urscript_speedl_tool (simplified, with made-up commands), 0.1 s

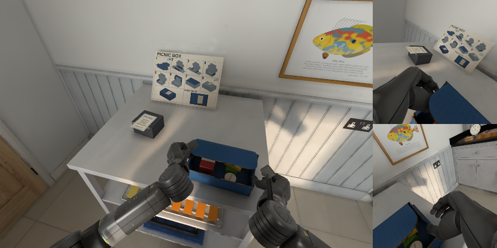R 242 507 325, -18 61 77, 98 3 21, 21, tips 15 29 124, 21 64 125, 4 65 126, -13 65 122, -28 66 109. L 20 505 440, 58 56 59, 71 0 -71, 0, tips 16 -39 124, 21 -55 125, 3 -51 125, -12 -46 121, -28 -49 109. Base. Head 6 41. Camera 1491, 0 65 76, 100 0 0

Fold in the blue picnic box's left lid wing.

right: speedl(in_tool([-0.028, 0.046, -0.066, 0.26, -0.22, 0.00]), a=5)
right: rq_move(201)
right: set_thumb([0.000, 0.000, 0.000])
right: set_index([0.000, 0.000, 0.000])
right: set_middle([0.000, 0.000, 0.000])
right: set_ring([0.000, 0.000, 0.000])
right: set_little([0.000, 0.000, 0.000])
left: speedl(in_tool([0.003, 0.009, 0.002, 0.00, 0.00, 0.00]), a=5)
left: rq_move(255)
left: set_thumb([0.000, 0.000, 0.000])
left: set_index([0.000, 0.000, 0.000])
left: set_middle([0.000, 0.000, 0.000])
left: set_ring([0.000, 0.000, 0.000])
left: set_little([0.000, 0.000, 0.000])
set_base([0.000, 0.000, 0.00])
set_head([0.00, 0.00])
